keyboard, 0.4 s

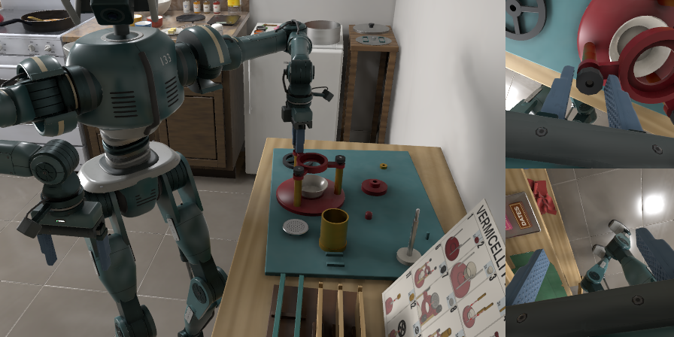R -333 594 690, -1 100 -1, -99 -1 13, 96. L 118 616 1189, 0 100 0, 14 0 -99, 35. Base. Camera 1608, -1 50 86, 100 1 0

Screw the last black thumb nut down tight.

L> q47
